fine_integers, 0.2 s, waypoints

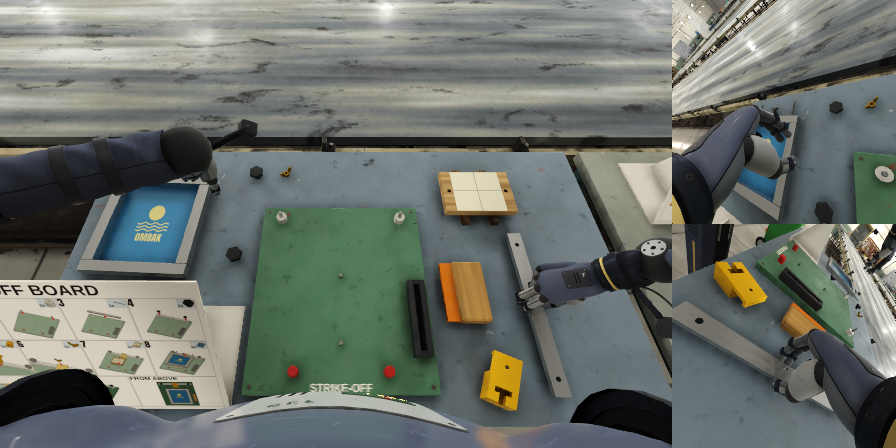R 330 -408 24, -1 0 -100, -3 100 0, 24, tips 15 28 124, 24 67 125, 6 67 125, -10 43 56, -22 42 51. L 528 274 153, 0 0 -100, -81 -58 0, 29, tips 14 -25 125, 24 -68 125, 6 -69 125, -10 -40 66, -22 -39 59. Base. Head 2 60. Camera 118 1 704, 50 2 -87, 3 -100 0
32974,-40780,2419,510,-31346,36,2402,1506,2773,12387,2392,6669,12515,627,6682,12521,-1004,4263,5586,-2199,4209,5052,52826,27378,15278,27889,-14345,1,2908,1443,-2454,12455,2396,-6824,12495,647,-6899,12512,-966,-4026,6610,-2156,-3895,5931,0,0,0,331,10458

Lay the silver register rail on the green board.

32983,-40688,4105,361,-31387,-57,926,1820,5816,11201,2127,5106,11984,508,5102,11809,-960,4140,5681,-2161,4211,5039,52760,27351,15242,27895,-14378,-12,2873,1456,-2456,12459,2394,-6794,12494,650,-6905,12509,-968,-4035,6556,-2139,-3895,5934,-5,-1,-9,302,10437
